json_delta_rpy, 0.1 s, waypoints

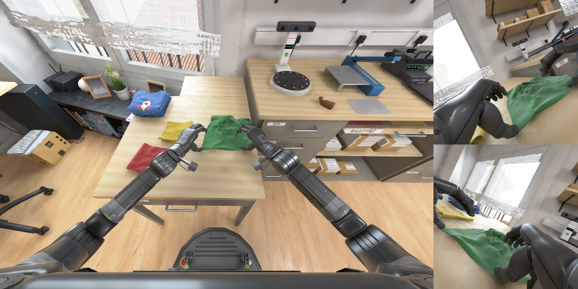R 530 -111 816, 49 44 -75, 73 26 63, 57, tips 15 11 124, 21 82 125, 4 83 125, -13 83 122, -27 86 109. L 525 65 821, 51 -42 -74, -75 20 -63, 70, tips 15 -5 124, 21 -89 125, 4 -89 125, -13 -89 122, -28 -91 108. Base. Head 0 49. Camera 103 0 1339, 61 0 -80, 0 -100 0

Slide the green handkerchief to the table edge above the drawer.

{"right": {"position": {"x": -24.1, "y": -4.6, "z": -1.7}, "rotation": {"roll": -0.6, "pitch": -0.1, "yaw": 0.5}, "grip": 0.64, "thumb": {"thumb_x": -1.1, "thumb_y": -4.7, "thumb_z": 0.1}, "index": {"index_x": 0.0, "index_y": 0.2, "index_z": 0.0}, "middle": {"middle_x": 0.0, "middle_y": 0.2, "middle_z": 0.0}, "ring": {"ring_x": 0.0, "ring_y": 0.2, "ring_z": 0.0}, "little": {"little_x": 0.1, "little_y": 0.0, "little_z": 0.0}}, "left": {"position": {"x": -15.7, "y": -2.9, "z": -0.7}, "rotation": {"roll": 0.4, "pitch": 0.1, "yaw": -0.3}, "grip": 0.76, "thumb": {"thumb_x": 1.0, "thumb_y": 3.0, "thumb_z": 0.0}, "index": {"index_x": 0.0, "index_y": -0.2, "index_z": 0.0}, "middle": {"middle_x": 0.1, "middle_y": -0.6, "middle_z": 0.0}, "ring": {"ring_x": -0.1, "ring_y": -0.2, "ring_z": 0.0}, "little": {"little_x": 0.5, "little_y": -0.4, "little_z": 0.3}}, "base": {"forward": 0.3, "left": -0.1, "turn_left": 0.0}, "head": {"pan": 0.9, "tilt": 0.2}}
